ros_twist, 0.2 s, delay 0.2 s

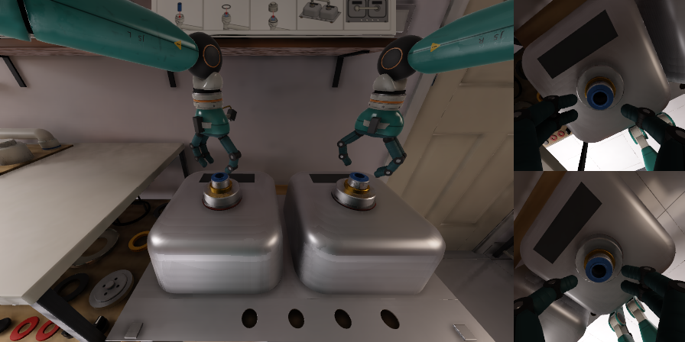R 583 -271 57, 0 0 -100, -70 -71 0, 57, tips 0 -38 136, 12 37 137, -12 36 137. L 583 101 60, 2 0 -100, -57 -82 -1, 57, tips 0 38 136, 12 -37 137, -12 -36 136. Base. Head 0 30. Camera 198 0 269, 87 0 -50, 0 -100 0

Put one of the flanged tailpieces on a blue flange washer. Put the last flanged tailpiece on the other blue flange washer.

right_twist: {linear: {x: 0.000, y: -0.001, z: 0.003}, angular: {x: 0.00, y: 0.00, z: 0.00}}
right_gripper: {position: 0.057}
right_thumb: {thumb_x: 0.000, thumb_y: 0.000, thumb_z: 0.000}
right_index: {index_x: 0.000, index_y: 0.000, index_z: 0.000}
right_middle: {middle_x: 0.000, middle_y: 0.000, middle_z: 0.000}
left_twist: {linear: {x: -0.001, y: 0.001, z: 0.005}, angular: {x: 0.00, y: 0.00, z: 0.00}}
left_gripper: {position: 0.057}
left_thumb: {thumb_x: 0.000, thumb_y: 0.000, thumb_z: 0.000}
left_index: {index_x: 0.000, index_y: 0.000, index_z: 0.000}
left_middle: {middle_x: 0.000, middle_y: 0.000, middle_z: 0.000}
cmd_vel: {linear: {x: 0.000, y: 0.000}, angular: {z: 0.00}}
head: {pan: 0.00, tilt: 0.00}
